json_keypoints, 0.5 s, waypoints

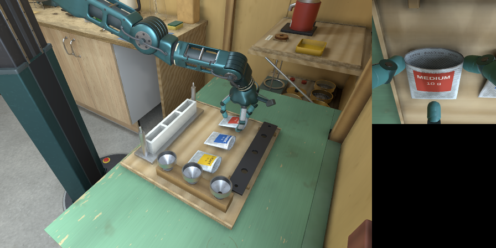R 662 -118 40, -9 6 -99, -88 -47 5, 75, tips 0 -46 153, 40 23 153, -38 22 153. Base. Camera 505 -757 560, -4 76 -64, 100 2 -3
{"arm": {"points": [672.7, -124.2, 159.1, 703.9, -95.2, 37.4, 620.5, -139.9, 42.2], "thumb": [0.0, -46.2, 152.5], "index": [40.1, 23.2, 152.8], "middle": [-38.4, 22.2, 152.9]}, "base": [0.0, 0.0, 0.000]}

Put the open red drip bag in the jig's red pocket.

{"arm": {"points": [561.9, -119.5, 223.5, 622.8, -110.5, 110.7, 542.3, -154.3, 101.3], "thumb": [0.0, -43.1, 151.5], "index": [37.8, 21.0, 152.2], "middle": [-37.4, 21.2, 151.9]}, "base": [-0.1, 0.0, 0.000]}
